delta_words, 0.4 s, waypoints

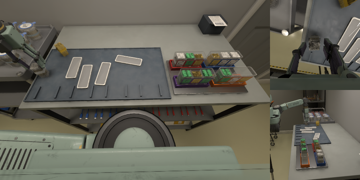R -449 346 334, 0 100 0, 96 0 29, 55. Base. Head -1 60. Camera 433, 0 87 50, 100 0 0

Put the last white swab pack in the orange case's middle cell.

R up 1 tipaway 0 close 19
